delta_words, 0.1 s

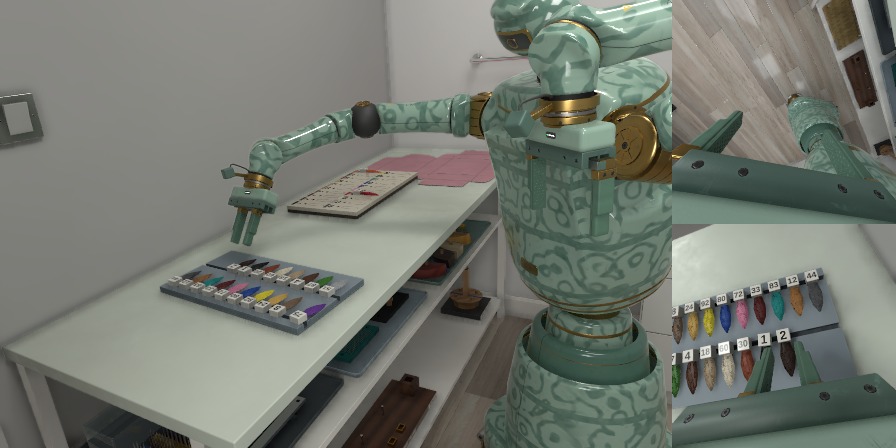R -260 410 1117, -33 81 -48, -82 1 58, 29. L 282 240 645, 4 100 1, -26 0 97, 110. Base. Camera 490, -3 33 94, 100 10 0

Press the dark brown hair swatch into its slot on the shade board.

R away 1 tipaway 0 L right 0 B500500500
